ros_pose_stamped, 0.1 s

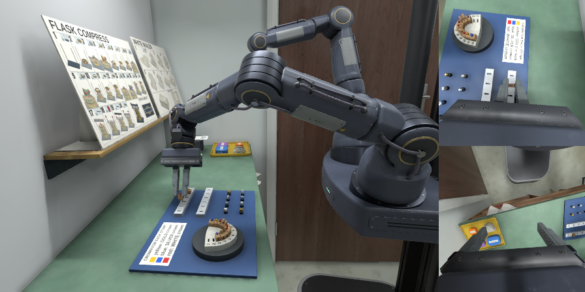R 410 -204 258, 0 0 -100, 0 100 0, 110. L 592 218 63, -5 50 -87, 99 11 0, 14. Camera 325 804 368, 24 -93 -27, -97 -23 -5
right_pose: {position: {x: 0.4104, y: -0.2045, z: 0.2584}, orientation: {x: 0.000, y: -1.000, z: 0.000, w: 0.001}}
right_gripper: {position: 0.1100}
left_pose: {position: {x: 0.5922, y: 0.2178, z: 0.0633}, orientation: {x: -0.644, y: -0.720, z: -0.173, w: 0.193}}
left_gripper: {position: 0.0139}

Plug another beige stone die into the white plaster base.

right_pose: {position: {x: 0.4103, y: -0.2047, z: 0.2583}, orientation: {x: 0.000, y: -1.000, z: 0.000, w: 0.001}}
left_pose: {position: {x: 0.5863, y: 0.2249, z: 0.0833}, orientation: {x: -0.613, y: -0.746, z: -0.164, w: 0.200}}
left_gripper: {position: 0.0000}
